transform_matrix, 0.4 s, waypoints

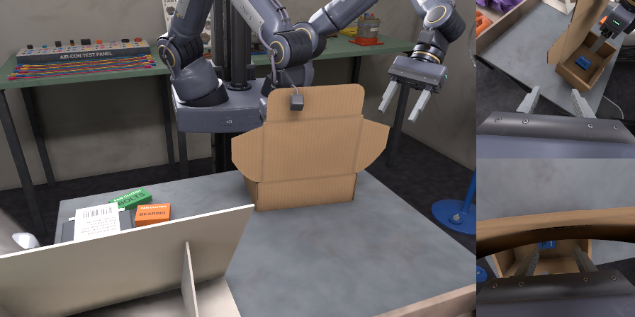R 514 -18 112, 1 0 -100, -6 -100 0, 65. L 527 242 186, 29 -55 -78, -84 -54 7, 60. Base. Camera 1225 -286 495, -86 19 -47, 22 97 -1
right matrix: 0.998 -0.059 0.009 0.514 -0.059 -0.998 0.001 -0.018 0.009 -0.001 -1.000 0.112; gripper: 0.065
left matrix: 0.460 -0.839 0.290 0.527 -0.638 -0.540 -0.549 0.242 0.617 0.068 -0.784 0.186; gripper: 0.060
base: 0.000 0.000 0.000

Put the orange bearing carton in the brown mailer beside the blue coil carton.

right matrix: 0.997 -0.074 0.004 0.523 -0.074 -0.997 0.004 -0.115 0.003 -0.004 -1.000 0.116; gripper: 0.098
left matrix: 0.461 -0.839 0.290 0.527 -0.639 -0.540 -0.548 0.241 0.616 0.068 -0.785 0.186
